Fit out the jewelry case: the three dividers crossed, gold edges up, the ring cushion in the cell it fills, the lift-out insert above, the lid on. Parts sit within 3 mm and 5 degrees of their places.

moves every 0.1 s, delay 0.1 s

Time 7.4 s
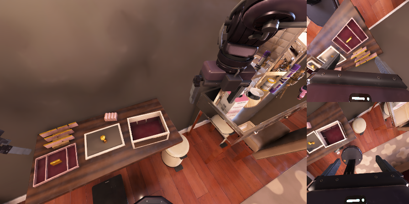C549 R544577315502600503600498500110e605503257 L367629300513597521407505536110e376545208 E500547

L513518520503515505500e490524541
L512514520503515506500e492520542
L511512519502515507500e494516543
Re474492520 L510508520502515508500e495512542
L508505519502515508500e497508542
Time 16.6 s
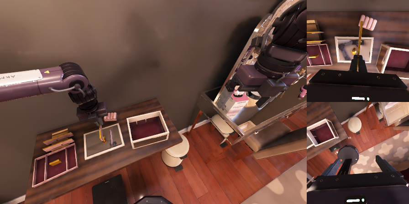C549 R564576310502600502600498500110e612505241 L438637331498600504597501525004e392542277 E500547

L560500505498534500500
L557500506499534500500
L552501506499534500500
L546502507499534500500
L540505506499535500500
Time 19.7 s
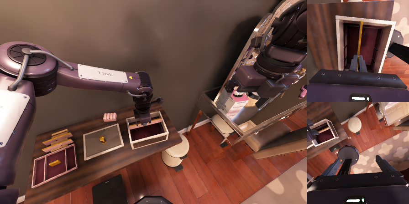C549 R563577309502600503600498500110e611505240 L487651339500600499528499404004e435542300 E500547

L501506497
L502506497
L502506498
L501506498
L501506497
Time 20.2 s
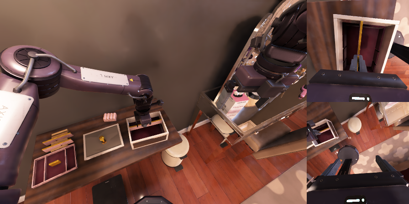C549 R563577309502600503600498500110e611505240 L487654339501600500528499404004e436544300 E500547

L501506497
L501506497
L501505497
L501505498
L501506498
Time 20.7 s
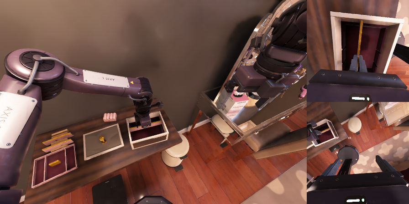C549 R563577309502600503600498500110e611505240 L487657339501600500528499404004e437546301 E500547

L501506497
L501506497
L501506497
L501506498
L501506498
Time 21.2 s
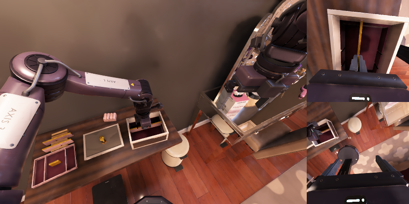C549 R563577309502600503600498500110e611505240 L487660339501600499528499404004e437547301 E500547

L501506497
L501506497
L501506497
L502506497
L502506498
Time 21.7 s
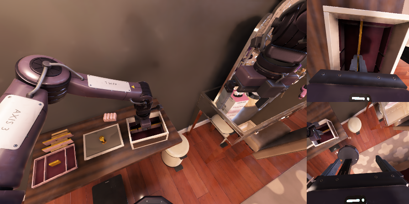C549 R563577309502600503600498500110e611505240 L487663339500600499528499404004e438549301 E500547

L501506498e503515501
L501506497e500518501
Le500516501
R501501497500500500500 L500499497500500500500
hold
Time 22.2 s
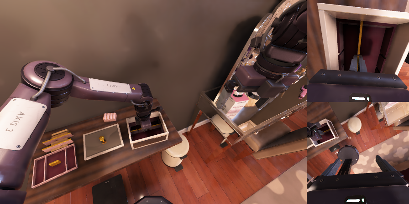C549 R563577309502600503600498500110e611505240 L487666339500600500528499404004e437553302 E500547

L501500498
hold
hold
hold
L501501497500500501522
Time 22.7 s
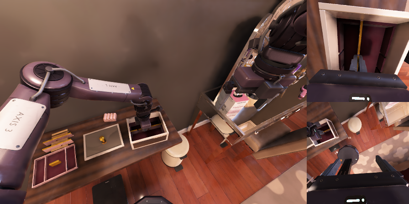C549 R562577309502600503600498501110e611505240 L487666339501600500527499404004e437553302 E500547

hold
R503500497
hold
hold
L501497498
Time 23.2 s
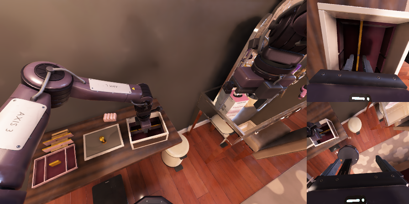C549 R562578309502600503600498501110e611505240 L487666339500600500527500404026e437553301 E500547

L501493498
L501486497
L501477497
L502472497
L502471497
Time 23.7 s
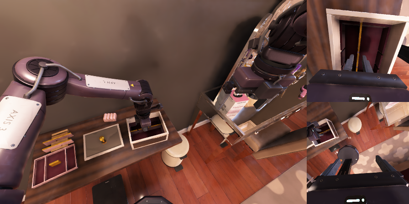C549 R562578309502600503600498501110e611505240 L487660339500600500527500404026e436549301 E500547

L500477497
L497485497
L492493496499499500500e496499499
L487498494500498500500
L480500493500498501500
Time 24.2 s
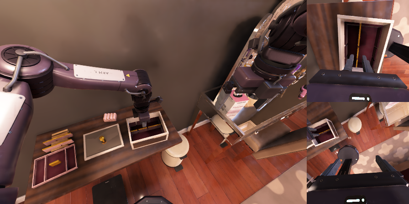C549 R562577309502600503600498501110e611505240 L485649339500600500528499404026e432542300 E500547

L474501491500498501500
L467500490500498500500
L461500489499498500500
L455501487499498500500
L450500486500498501500
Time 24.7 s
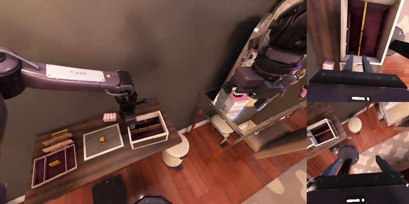C549 R562577309502600503600498501110e611505240 L469648335500600500531500405026e418540295 E500547

L446500485500498501500e459511478
L442500485500498500500e456518473
L439501484499498500500e458519469
L439500484499498501500e466513469
L440501484499497501500e470516468
